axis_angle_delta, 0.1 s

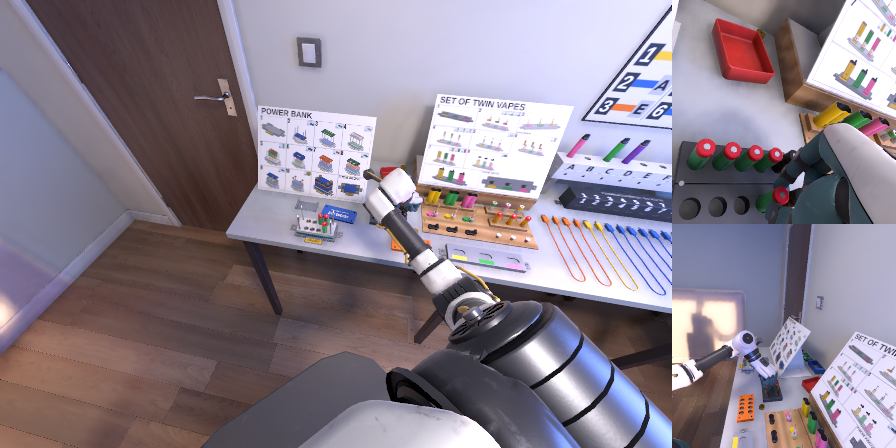R 441 -535 51, 0 0 -100, 30 -96 0, 3, tips 15 33 124, 16 58 125, 7 44 66, -10 40 59, -21 39 53. Base. Head -32 47. Camera 76 -48 646, 55 -36 -75, -53 -85 2

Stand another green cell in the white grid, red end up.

position: 0.0 0.0 2.3; gripper: 0.0; thumb: 0.1 1.2 -0.3; index: 0.1 -1.0 -0.4; middle: 0.0 0.0 -0.2; ring: 0.0 0.1 -0.1; little: 0.0 0.1 -0.1
base: 0.0 0.0 0.0
head: 0.1 0.0
